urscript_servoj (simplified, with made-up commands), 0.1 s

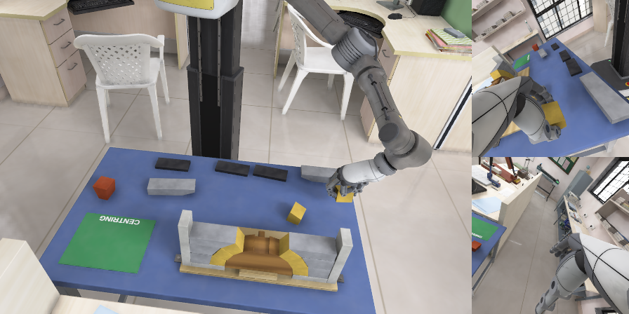R joints 44 106 -33 122 -93 60 -140, 488 -374 496, 0 0 -100, 100 0 0, 104, tips 9 -10 133, 25 112 135, 7 113 135, -11 113 131. L joints 3 59 1 61 97 -88 -93, 376 659 79, -12 -4 -99, -40 91 1, 42, tips 14 -20 134, 26 -79 135, 7 -79 135, -11 -45 61. Torso joints 906. Base. Camera 1141 606 799, -70 -27 -66, -39 92 4
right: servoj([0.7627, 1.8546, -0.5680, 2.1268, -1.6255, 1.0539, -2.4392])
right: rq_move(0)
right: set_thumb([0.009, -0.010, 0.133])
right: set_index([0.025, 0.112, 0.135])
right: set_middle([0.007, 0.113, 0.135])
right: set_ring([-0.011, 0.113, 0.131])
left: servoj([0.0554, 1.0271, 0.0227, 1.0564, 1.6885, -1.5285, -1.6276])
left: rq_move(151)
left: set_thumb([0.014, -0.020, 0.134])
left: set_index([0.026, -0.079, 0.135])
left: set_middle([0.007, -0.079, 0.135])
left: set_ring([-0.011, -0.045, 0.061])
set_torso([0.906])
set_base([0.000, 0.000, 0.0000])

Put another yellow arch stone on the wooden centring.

right: servoj([0.7627, 1.8498, -0.5690, 2.1243, -1.6296, 1.0555, -2.4392])
left: servoj([-0.1073, 1.0537, 0.1295, 1.3631, 1.6923, -1.3060, -1.3615])
left: rq_move(187)
left: set_thumb([0.015, -0.044, 0.129])
left: set_index([0.024, -0.067, 0.133])
left: set_middle([0.007, -0.067, 0.132])
left: set_ring([-0.011, -0.047, 0.060])
set_base([0.000, 0.000, 0.0001])
